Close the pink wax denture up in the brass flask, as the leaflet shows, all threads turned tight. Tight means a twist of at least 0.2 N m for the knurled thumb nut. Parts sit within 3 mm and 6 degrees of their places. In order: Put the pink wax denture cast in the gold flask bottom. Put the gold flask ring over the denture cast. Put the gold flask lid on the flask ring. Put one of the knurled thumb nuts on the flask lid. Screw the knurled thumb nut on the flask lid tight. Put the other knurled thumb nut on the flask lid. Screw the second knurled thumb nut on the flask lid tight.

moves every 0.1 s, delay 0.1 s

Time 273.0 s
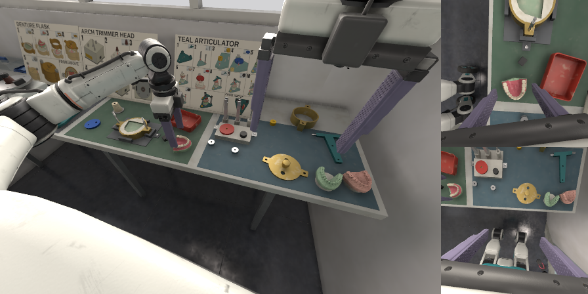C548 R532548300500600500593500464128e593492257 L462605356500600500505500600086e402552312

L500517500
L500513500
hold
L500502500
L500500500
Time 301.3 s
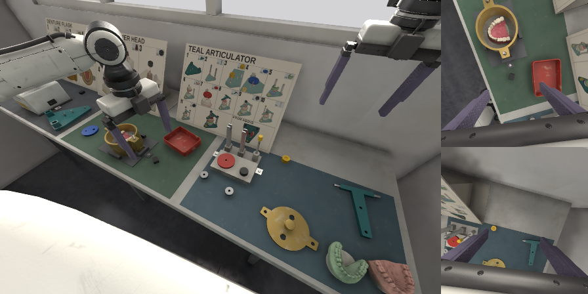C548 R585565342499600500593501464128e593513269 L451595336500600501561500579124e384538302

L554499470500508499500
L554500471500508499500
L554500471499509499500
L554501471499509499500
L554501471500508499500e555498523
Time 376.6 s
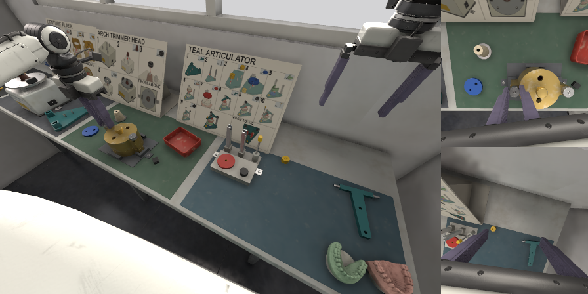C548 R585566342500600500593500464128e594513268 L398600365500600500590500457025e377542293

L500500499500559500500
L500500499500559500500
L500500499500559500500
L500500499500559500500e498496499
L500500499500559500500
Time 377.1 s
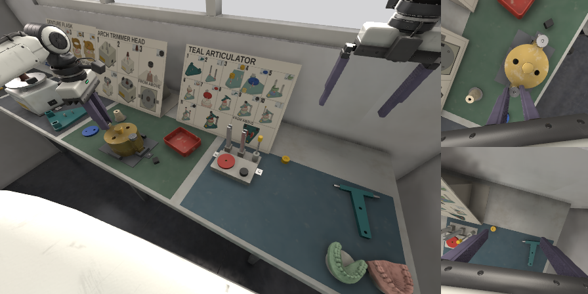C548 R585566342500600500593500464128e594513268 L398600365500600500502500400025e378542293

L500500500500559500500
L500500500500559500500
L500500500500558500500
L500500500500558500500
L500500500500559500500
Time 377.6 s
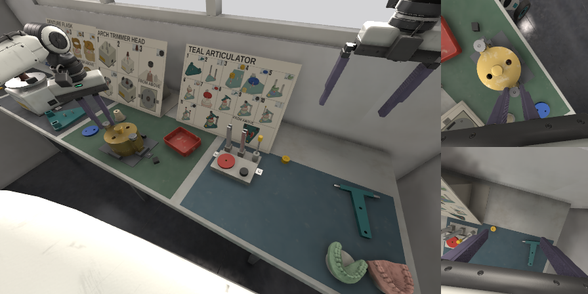C548 R585566342500600500593500464128e593513268 L398600365500600500412500453025e377541293

L500500500500550500500
L500500500500527500500
L500500500500508500500
hold
hold
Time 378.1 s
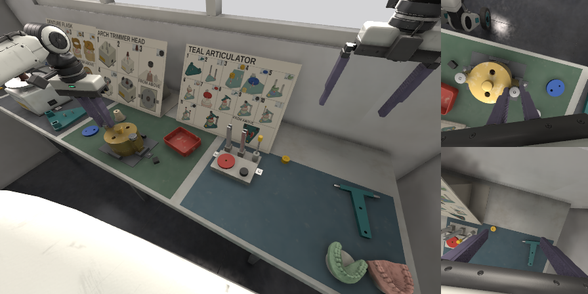C548 R585566342500600500593500464128e593513268 L398600365500600500400500509025e377542293

L500500500500500500510
L500500500500500500508
hold
hold
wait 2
L500500500500491500500
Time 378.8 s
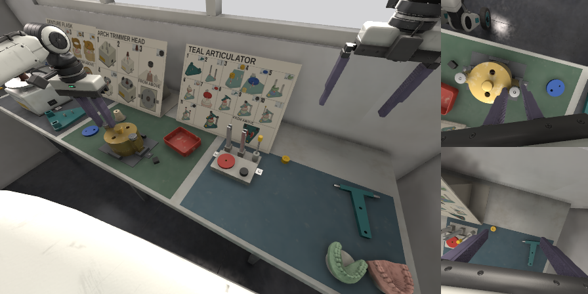C548 R585566342500600500593500464128e593513268 L398600365500600500400500509033e377542293

L500500500500468500500
L500500500500449500500
L500500500500442500500
L500501500500441500500e499497500
L500501500500442500500
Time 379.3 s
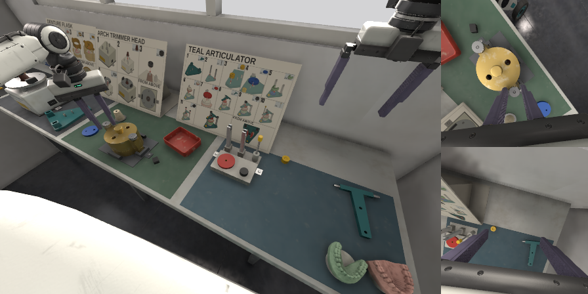C548 R585566342500600500593500464128e593513268 L398600365500600500422500437033e377542293

L500499500500442500500
L500500499500441500500
L500500500500441500500
L499500500500441500500
L500500500499441500500
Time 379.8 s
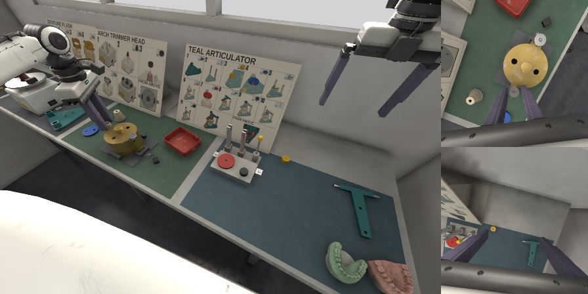C548 R585566342500600500593500464128e594513268 L398600365500600500521500402033e377541293

L500500500499441500500
L500500500500442500500
L500500500500442500500
L500500500500441500500
L501500500500441500500e499497500
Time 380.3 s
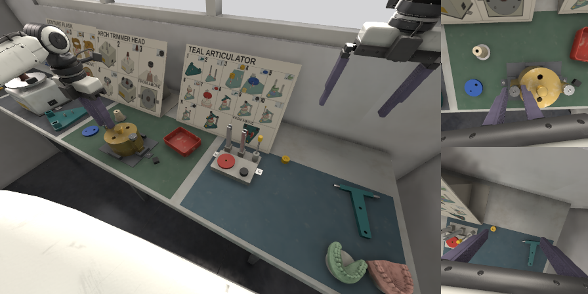C548 R585566342500600500593500464128e594513268 L398600365500600500597500475033e377542293

L501500500500442500500
L500500500500442500500
L499501499500441500500
L500500500500441500500
L500499500500441500500
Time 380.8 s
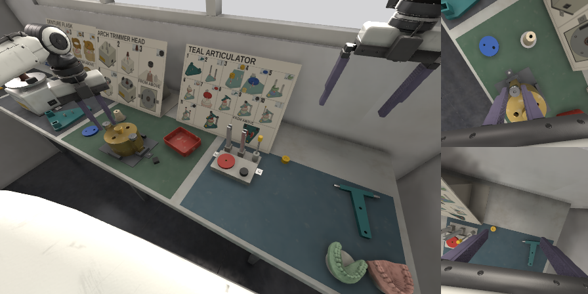C548 R585566342500600500593500464128e594513268 L398600365500600500566500575033e377542293

L500500500500441500500
L500500500500442500500
L500500500500442500500
L500500500500441500500
L500500500501441500500e498496499
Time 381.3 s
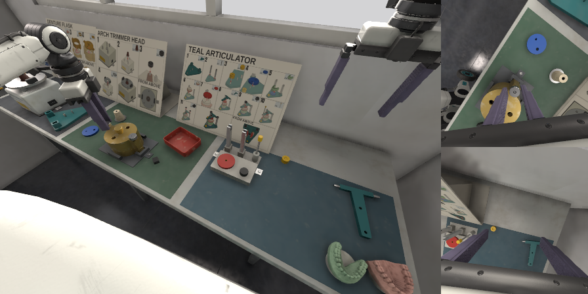C548 R585566342500600500593500464128e594513268 L398600365500600499462500592033e378542293

L500500500501451500500
L500500500500473500500
hold
hold
hold
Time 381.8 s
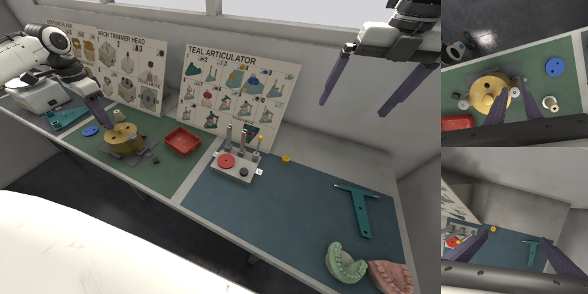C548 R585566342500600500593500464128e594513268 L398600365500600499418500557033e378542293

L500500500500500500467
hold
hold
hold
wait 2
L501500500500510500500
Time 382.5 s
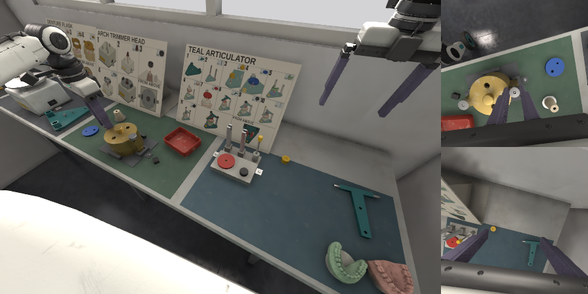C548 R585566342500600500593500464128e594513268 L398600365500600499418500557025e378542293

L501500500500532500500
L501500500500551499500
L501500500500558499500
L501500500500559499500
L501500500500559499500
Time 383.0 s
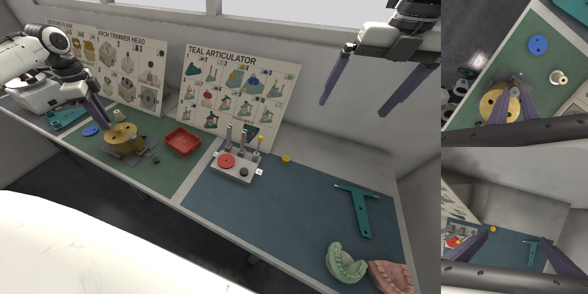C548 R585566342500600500593500464128e594513268 L398600365500600500480500598025e378542293

L501500499500559500500
L501500499500558500500
L501500499500558499500
L501500499499559499500
L501500499499559500500
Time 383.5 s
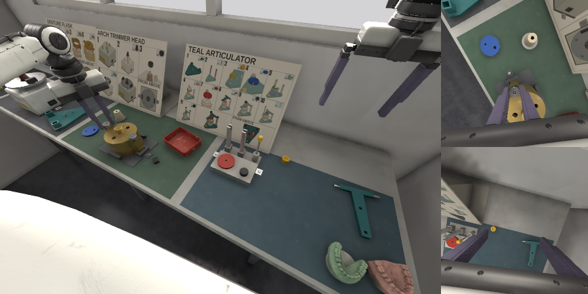C548 R585566342500600500593500464128e594513268 L398600365500600500578500562025e377542293

L501500499500559500500e499497500
L500500499500559500500
L500500499500559500500
L500500499500559500500
L500500499500559500500
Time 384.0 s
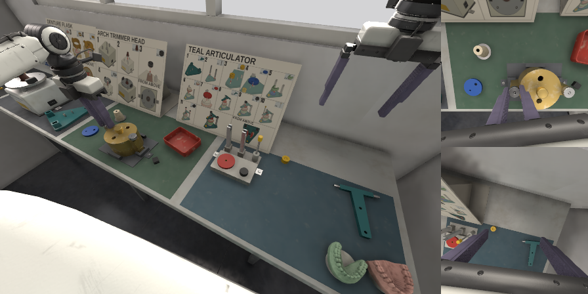C548 R585566342500600500593500464128e594513268 L398601365500600500590500457025e377542293

L500500499500558500500
L500500499500558500500
L499500499500559500500
L499500499500559500500
L499500499500559500500
